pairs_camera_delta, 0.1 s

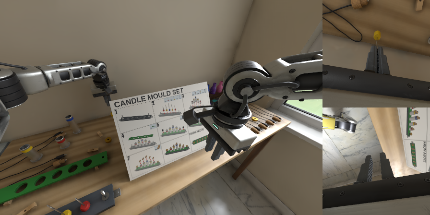R 145 125 319, 0 82 58, -30 -55 78, 18. L -294 -23 633, -6 73 68, -90 25 -36, 1. Base. Camera 1246, 0 -82 -58

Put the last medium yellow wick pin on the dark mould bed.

R: position x=+0 y=+0 z=+0 | L: position x=+10 y=-13 z=-49 rotation rx=+0.0 ry=+1.6 rz=+1.2 grip=-1 | base forward=+0 left=+0 turn_left=+0.0
